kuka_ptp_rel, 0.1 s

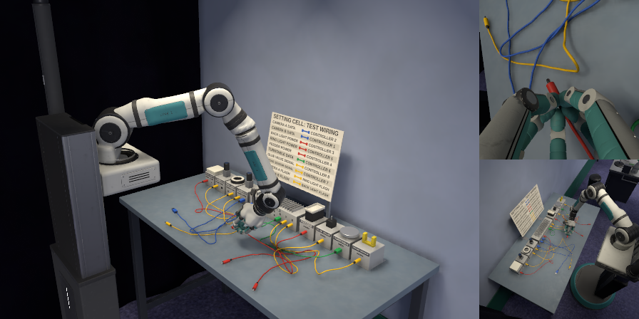R joints 33 70 87 36 59 20, 489 -124 886, -11 66 -74, 11 -73 -67, 6, tips 0 -10 146, 11 -4 147, 7 8 146, -8 8 146, -11 -4 146. Torso joints 878. Base. Camera -487 -1369 1748, 58 74 -34, 79 -62 0

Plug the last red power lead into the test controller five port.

GRIP(0.0)
